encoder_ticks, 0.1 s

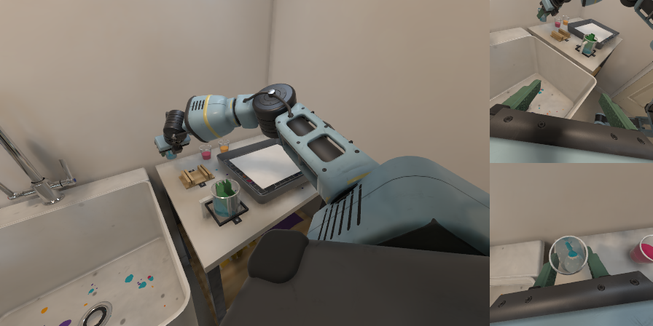R joints -34 141 49 67 -99 41 54, 770 -417 92, 68 -18 -71, -26 -97 0, 49. L joints 76 30 -17 126 -90 86 -11, 448 86 165, 14 -86 -50, -99 -17 1, 110. Torso joints 333. Base. Head -58 32. Camera 186 -75 405, 46 -72 -52, -84 -54 0
1658,3648,2605,2816,925,2511,2658,49,2915,2389,1849,3476,1021,3030,1919,110,333,0,0,2048,1393,2408

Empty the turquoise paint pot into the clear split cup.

1607,3663,2594,2775,891,2438,2674,46,2914,2389,1850,3476,1022,3030,1919,110,333,0,0,2048,1394,2409
